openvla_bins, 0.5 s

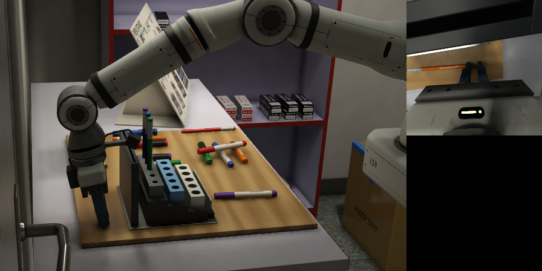R -192 155 1266, 15 91 38, 18 36 -92, 15. Base. Camera 630, 4 -93 -36

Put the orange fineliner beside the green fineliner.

128 101 123 123 161 136 53 128 128 128
